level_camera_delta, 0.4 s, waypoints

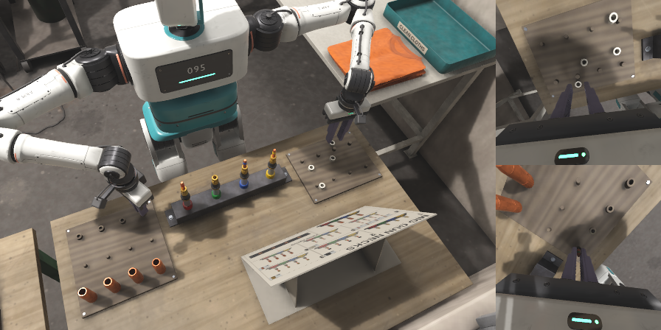R -280 956 425, 0 100 0, -78 0 62, 9. L 319 945 689, 0 100 0, -96 0 -29, 30. Base. Camera 991, 3 85 52, 100 -3 0

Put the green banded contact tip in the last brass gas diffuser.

R500496499500500500491 L500500500 B500500500
